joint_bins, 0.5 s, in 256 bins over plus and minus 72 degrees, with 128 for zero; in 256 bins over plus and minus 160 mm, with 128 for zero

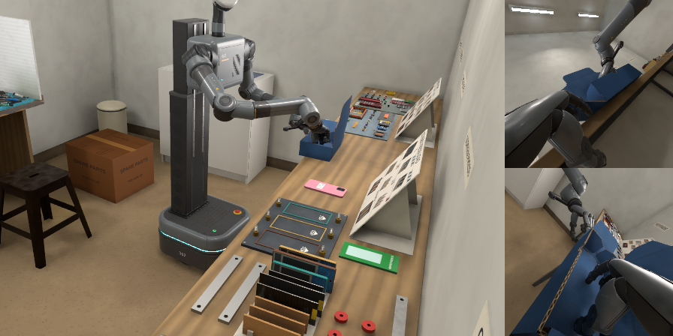R joints 48 32 -45 81 77 -60 -55, 643 -30 840, 25 4 -97, -1 100 4, 41, tips 14 8 124, 27 86 125, 6 44 71, -13 41 63. L joints -13 27 -5 104 126 -26 -106, 544 180 800, 73 -40 -55, -42 37 -83, 45, tips 17 -4 124, 27 -87 125, 6 -44 75, -13 -40 67. Torso joints 632. Base. Camera 1228 -1763 1574, -43 80 -43, 86 50 7

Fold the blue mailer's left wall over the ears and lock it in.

128 128 128 128 128 128 128 117 128 127 128 128 128 128 128 128 130 128 128 130 128 129 128 128 128 128 129 131 128 128 128 129 126 128 128 128 128 128 128 128 128 128 128 128
